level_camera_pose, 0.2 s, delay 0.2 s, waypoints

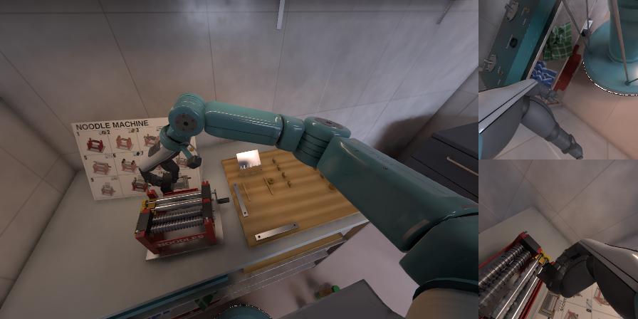R -204 350 284, -2 99 11, -99 0 -17, 22, tips 15 29 124, 21 65 125, 4 66 125. L -307 750 -227, -14 89 -44, 6 -44 -90, 96, tips 15 12 123, 21 -106 124, 4 -106 125. Base. Head -17 43. Camera 1360, 0 69 73, 100 0 0
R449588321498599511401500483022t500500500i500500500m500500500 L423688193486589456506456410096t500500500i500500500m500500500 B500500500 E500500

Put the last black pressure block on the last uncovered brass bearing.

R433592314497599512402499480007t502520494i499486496m500494498 L423688193486589457506458410096 E503499
